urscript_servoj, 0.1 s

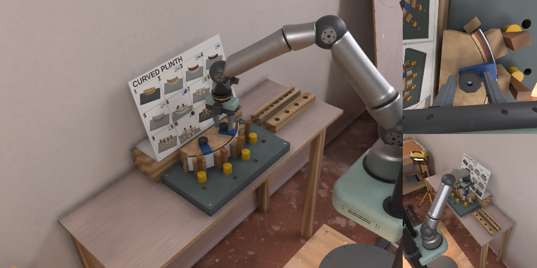R joints -13 35 21 87 -13 61 -69, 549 261 976, 0 0 -100, -96 -27 0, 43. Torso joints 505. Base. Camera -337 1166 1958, 58 -52 -63, -71 -70 -7
servoj([-0.2278, 0.6171, 0.3604, 1.5113, -0.2331, 1.0580, -1.2031])
rq_move(155)
set_torso([0.505])
set_base([0.000, 0.000, 0.0000])

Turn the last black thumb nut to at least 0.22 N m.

servoj([-0.1655, 0.6323, 0.4578, 1.5132, -0.3050, 1.0671, -1.6308])
